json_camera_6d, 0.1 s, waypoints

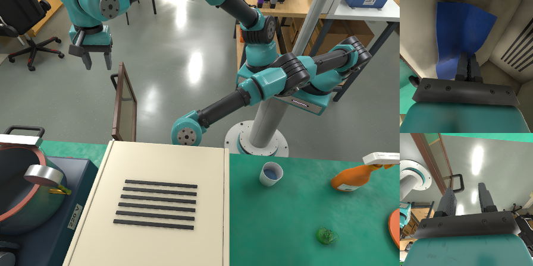R -305 -211 638, -12 64 76, -98 6 -21, 47. L -67 185 625, -16 97 19, -11 18 -98, 4. Camera 1587, 0 -56 -83
{"right": {"position": [-0.305, -0.211, 0.638], "rotation": [0.178, 0.763, -0.621, -0.977, 0.060, -0.205], "gripper": 0.047}, "left": {"position": [-0.067, 0.185, 0.625], "rotation": [0.982, 0.172, -0.075, -0.106, 0.175, -0.979], "gripper": 0.004}}

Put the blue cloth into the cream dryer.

{"right": {"position": [-0.304, -0.211, 0.638], "rotation": [0.177, 0.764, -0.621, -0.977, 0.063, -0.202], "gripper": 0.047}, "left": {"position": [-0.067, 0.185, 0.625], "rotation": [0.982, 0.170, -0.077, -0.109, 0.183, -0.977], "gripper": 0.019}}
